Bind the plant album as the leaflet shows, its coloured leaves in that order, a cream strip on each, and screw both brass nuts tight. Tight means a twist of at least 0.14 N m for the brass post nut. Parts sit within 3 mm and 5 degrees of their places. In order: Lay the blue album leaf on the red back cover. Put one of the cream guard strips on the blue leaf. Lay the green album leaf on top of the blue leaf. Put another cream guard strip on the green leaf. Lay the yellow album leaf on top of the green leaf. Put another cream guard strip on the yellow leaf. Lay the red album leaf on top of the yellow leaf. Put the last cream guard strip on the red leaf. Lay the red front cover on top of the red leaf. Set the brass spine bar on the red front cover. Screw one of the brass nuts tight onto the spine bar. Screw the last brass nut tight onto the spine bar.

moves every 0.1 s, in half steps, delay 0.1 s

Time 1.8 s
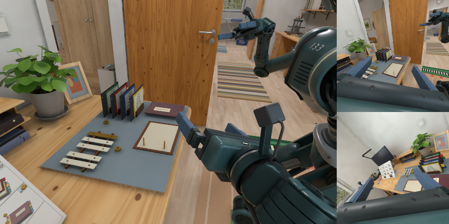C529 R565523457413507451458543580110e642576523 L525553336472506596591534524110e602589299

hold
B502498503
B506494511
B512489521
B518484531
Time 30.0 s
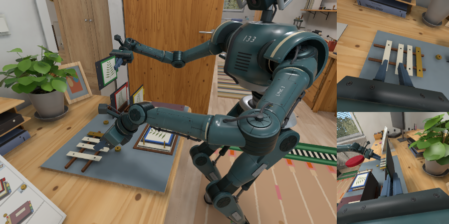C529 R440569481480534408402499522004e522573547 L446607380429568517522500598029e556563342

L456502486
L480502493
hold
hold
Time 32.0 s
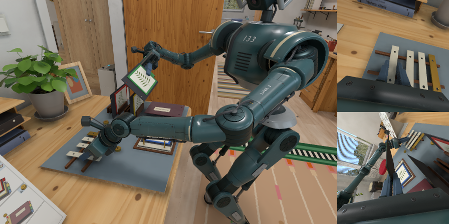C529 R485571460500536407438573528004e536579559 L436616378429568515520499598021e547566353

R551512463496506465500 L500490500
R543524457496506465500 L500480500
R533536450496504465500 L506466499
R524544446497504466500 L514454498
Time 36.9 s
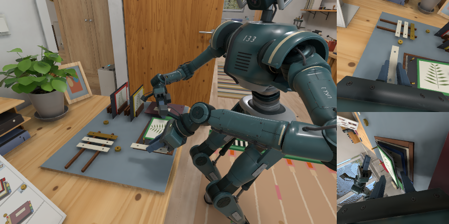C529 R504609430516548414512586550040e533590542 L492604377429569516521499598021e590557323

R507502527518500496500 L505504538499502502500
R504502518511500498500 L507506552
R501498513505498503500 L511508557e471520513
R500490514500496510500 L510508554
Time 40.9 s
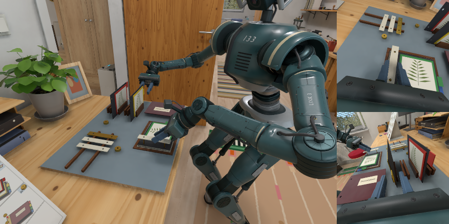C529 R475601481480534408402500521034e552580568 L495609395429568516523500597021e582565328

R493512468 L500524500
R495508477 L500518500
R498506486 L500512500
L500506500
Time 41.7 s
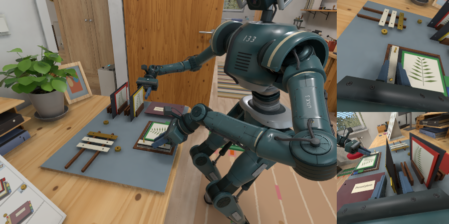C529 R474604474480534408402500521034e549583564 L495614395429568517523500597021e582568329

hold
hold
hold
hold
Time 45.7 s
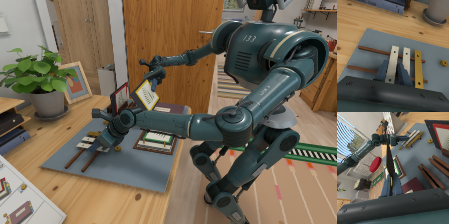C529 R489589458494537407422556527004e542575565 L439616390429568516521500598029e547567354

R526500467496504465500
R520504465497506466500
R518506464497506466500
R517506463497504466500 L500492500
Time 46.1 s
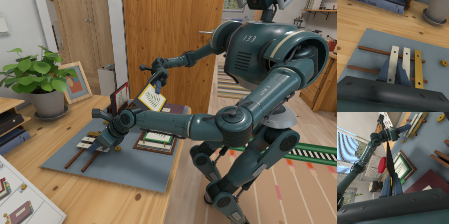C529 R495589451501535406441576528004e540577562 L439616390429568516521500598021e547567354

R517508463497504466500 L500480500
R517508463497506466500 L504466498
R517508463496506468500 L512456497
R517508463496504468500 L533456492
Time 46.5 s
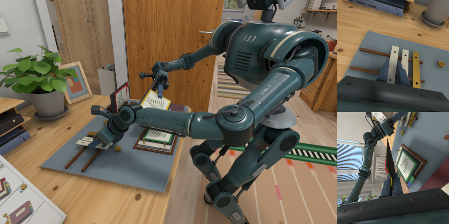C529 R499591442507532406467590528004e536581556 L440610390429568516521500598021e548565351

R517506463496504465500 L555462488
R514506463496506465500 L574472482e553484440
R516508464496506468500 L587480478
R513512472499504474500 L593486476
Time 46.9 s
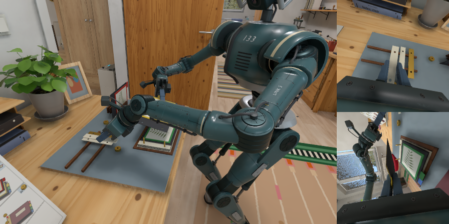C529 R502593434511527404490596526004e534584552 L451603387428568515521500598021e555562342

R510516480500502480500 L595492477501502498500
R504514488498502489500 L595502477
R502512494 L595510477
R500508500500500500500 L592514477
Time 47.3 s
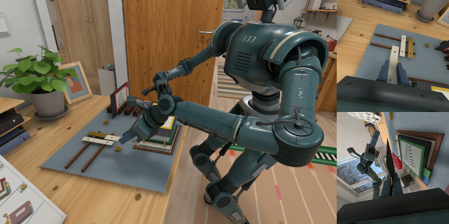C529 R504595429513524404506597525004e534586548 L472601382429568516522500598021e572560330

L586514480
L564512486
L539508491
L518506496
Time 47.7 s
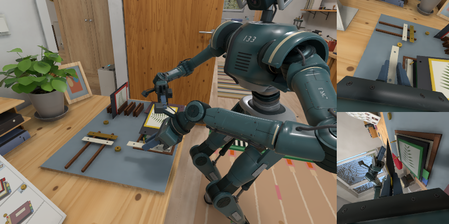C529 R504596429513524404506597525004e534587548 L490603378429568516522500598021e588557324

hold
hold
hold
R500500497
R497502493
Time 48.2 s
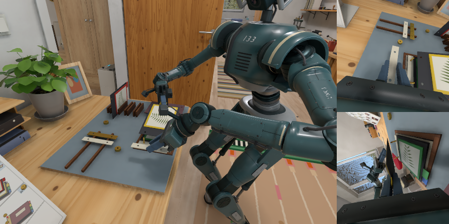C529 R504596429513524404506597525004e534587548 L492604377429569516522500598021e590557323

R497504488498498499500
R496506485497498500500
R495508487497498500500
R497510490
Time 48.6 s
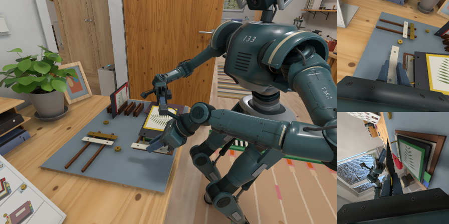C529 R503597427514523404506597524004e533588545 L492604377429569516522500598021e590557323

R499512494
R500512500
R500512500
R500514500
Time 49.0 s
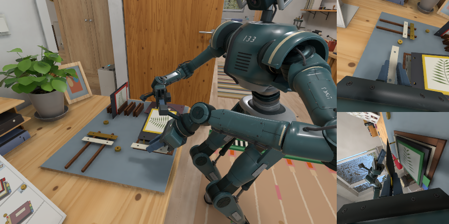C529 R503600426514523404505597524004e534590543 L492604377429568516522500598021e590557323

R500518500503500500500
R500516500503500500500
R500514500503500500500
R500510500
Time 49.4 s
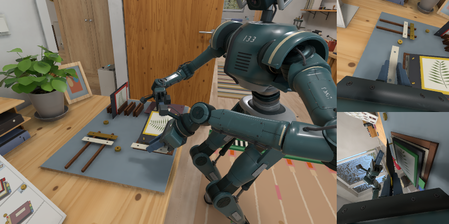C529 R503603426514523404505597524004e535591543 L492604377429568516522500598021e590557323

hold
R500502500501500498500
hold
hold
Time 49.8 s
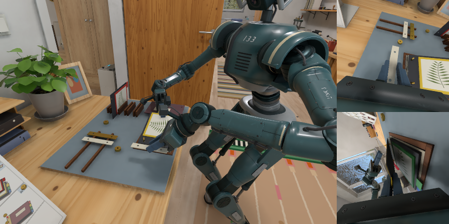C529 R503604426514524404506597525004e535591543 L492604377429568516522500598021e590557323

hold
R500500500500500500536
R500502503506500499500
R501504506511500498500
R501506508520500497500
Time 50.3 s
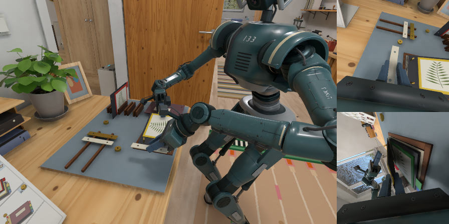C529 R503605426514526404507596527015e534590543 L492604377429568516522500598021e590557323

R504510515527500493500
R504510522530500492500
R506510529529500494500
R507506535526500494500 L501500508
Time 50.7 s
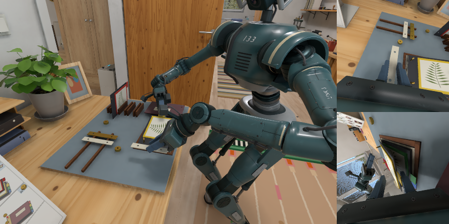C529 R504607429516543411511589544040e529583545 L492604377429568516522500598021e590557323

R508506537523500495500 L504502522e488502503
R506504529518500496500 L507504539
R506502519512498497500 L507506552
R502496514505498503500 L508508557
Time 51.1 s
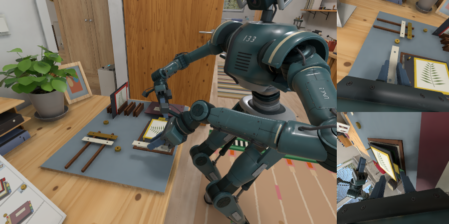C529 R505608436517557420514579559040e526577549 L493605382429568516522500598021e588558324

R501492513500496510500 L509506556
R500484520499492519500 L507504542
R500476527497490528500 L504504525
R501472533495490531500 L502502511
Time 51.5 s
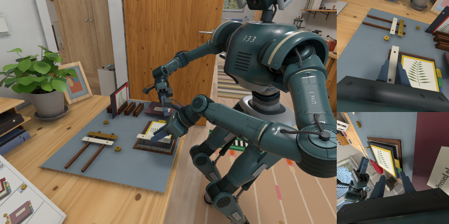C529 R506606440516560421506579561040e527574552 L494606393429568516522500598021e582564328

R503472534495490531500 L501500506
R501470533496488534500
R500472534496488534500
R500474537497488532500
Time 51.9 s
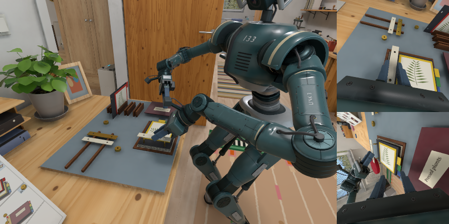C529 R506599448506560420478579557040e533568563 L495606395429568516522500598021e581565328

R497476542497488532494
R487482550497490532500
R477490560496490534500
R474498567494488533500
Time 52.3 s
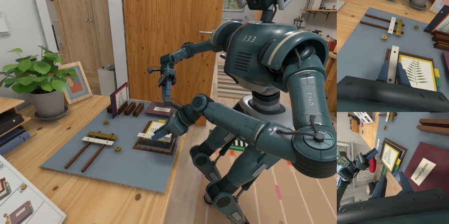C529 R505595457499558419457573553034e538563569 L495606395429568516522500598021e581565328

R470500572497488532500
R467502574497488532500
R465502573496488534500
R464502570496488534500
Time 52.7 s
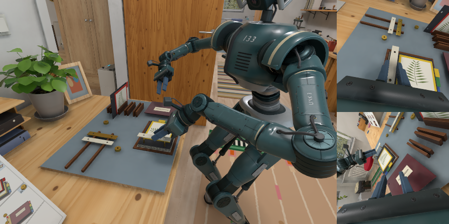C529 R498595473492554416436561546034e548556578 L495606395429568516522500598021e581565328

R462502567496488534500
R453504552496488534500
R439506537497488535500
R428508522497488535500
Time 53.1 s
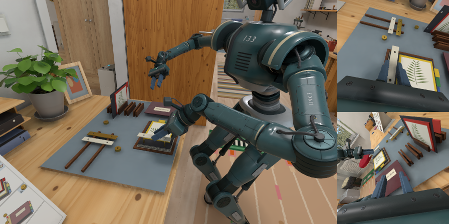C529 R489595487486548413418544538034e554552581 L495606395429568516522500598021e581565328

R422510513497488532500
R420510509497490532500
R419510511496490534500
R421510510497490532500
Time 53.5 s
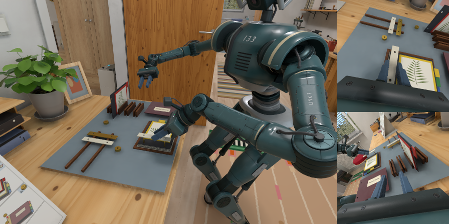C529 R472597491482541411407522529034e548563575 L495606395429568516522500598021e581565328

R428508508497492528500
R447506506498494520500
R467504506500496514500
R484502501500498507500
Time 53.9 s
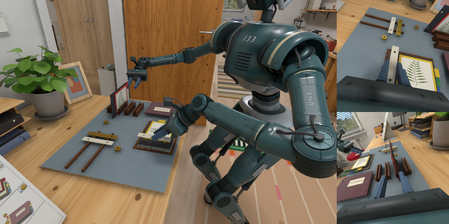C529 R457599493481535408402503522034e539572565 L495606395429568516522500598021e581565328

R496500499
hold
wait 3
R502500501
hold
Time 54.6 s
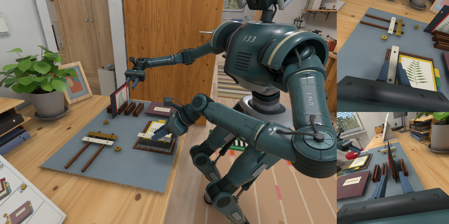C529 R455599493480534408402500521034e538573564 L495606395429568516522500598021e581565328

hold
hold
R500502493 L500502500
R498506486 L501504498499500502500
R495510477e490502490 L501508498
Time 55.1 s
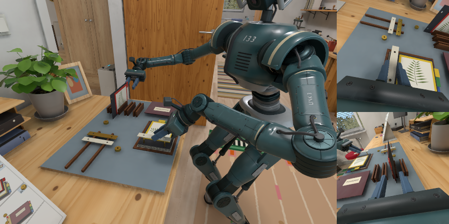C529 R455599493480534408402500521034e538573564 L495606395429568516522500598021e581565328

R493512468 L500510500
R492512463 L500512500
R492514463 L500514500
R491514464 L500518500
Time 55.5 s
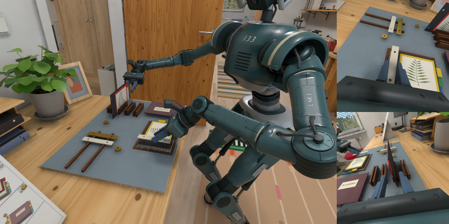C529 R453601486481534408402500521034e535575561 L495608395428568516522500598021e582566328

R493512468 L500520500
R495508477 L500516500
R497504488 L500510500
R499502494 L500506500
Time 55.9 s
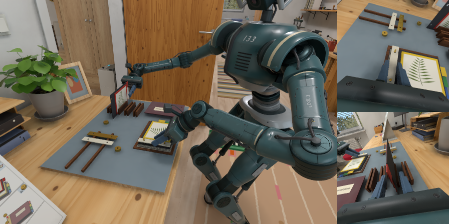C529 R452604479480534408402500521034e533577557 L495612395428568516522500598021e582567329

hold
hold
R500500500499500502466 L500500500500500500510
L500500500500500500508
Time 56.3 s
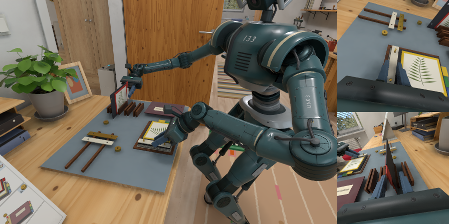C529 R452604478480534408402500521034e532577556 L495613395428568516522500598021e582568329

R500500500500500500500
hold
hold
hold
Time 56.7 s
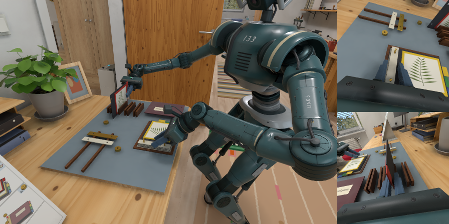C529 R452604478480534408402499521005e533577556 L495613395428568516522500598029e582568329

hold
hold
hold
R500494500 L500490500
R500488500 L499478502e493484495
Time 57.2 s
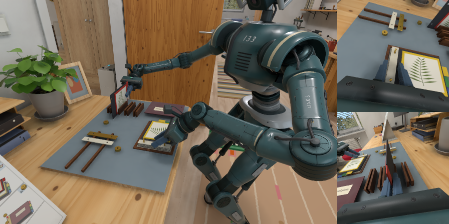C529 R452604478480534408402499521004e533577556 L495613395428568516522500598029e582568329

R500474500 L489466502
R500464500 L473462500
R500456500 L444474502
R500454500 L418490508
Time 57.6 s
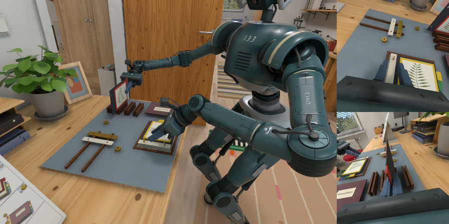C529 R452598478480534408402499521004e532575558 L490606395428568516522500598029e579565329

R500462500 L403500509
R500474500 L397502510e429502540
R500486500 L395504509
L395504509
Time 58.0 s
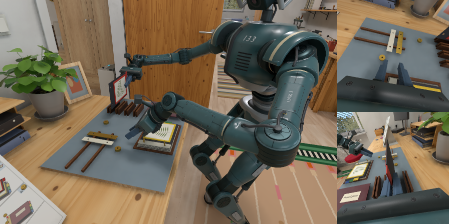C529 R452590478480534408402499521004e532572559 L468606397429568516522500598029e565566337

L397504507
L405504506500500500500
L429502506
L455502505
